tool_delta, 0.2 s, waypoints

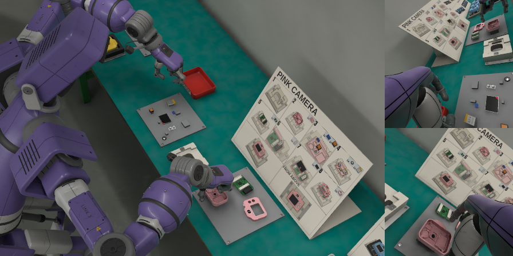R 74 1361 911, 1 100 0, 85 -1 53, 52, tips 15 1 124, 15 92 126, 6 44 74, -10 40 66. L -68 1323 1315, 0 100 0, -92 0 38, 17, tips 16 -22 107, 18 -65 108, 6 -44 74, -10 -40 66. Base. Camera 1437, 0 76 64, 100 0 0

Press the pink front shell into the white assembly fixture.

R500500500500500500501t500500500i500500500m500500500r500500500 L500500500500500500495t501495500i500500500m500499500r500500501 B500500500
